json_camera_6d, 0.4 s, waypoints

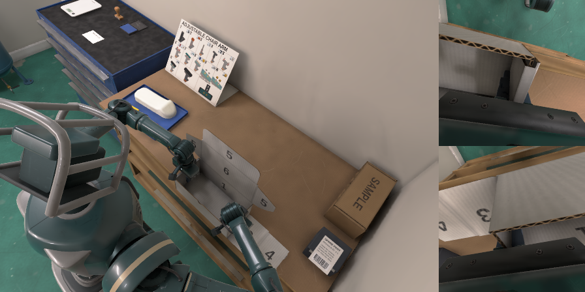R 80 291 1048, 19 36 91, -72 -58 38, 2. L -139 137 1158, -5 59 81, -72 -58 38, 10. Base. Camera 1845, 5 -59 -80
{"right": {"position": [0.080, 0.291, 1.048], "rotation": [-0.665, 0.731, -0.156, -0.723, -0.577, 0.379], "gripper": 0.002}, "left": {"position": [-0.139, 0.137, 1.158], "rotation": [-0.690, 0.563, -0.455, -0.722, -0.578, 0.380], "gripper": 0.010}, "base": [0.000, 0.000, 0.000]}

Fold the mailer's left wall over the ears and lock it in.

{"right": {"position": [0.080, 0.293, 1.050], "rotation": [-0.663, 0.732, -0.156, -0.725, -0.576, 0.378], "gripper": 0.024}, "left": {"position": [-0.138, 0.138, 1.156], "rotation": [-0.688, 0.559, -0.463, -0.723, -0.579, 0.376], "gripper": 0.000}, "base": [0.000, 0.000, 0.000]}
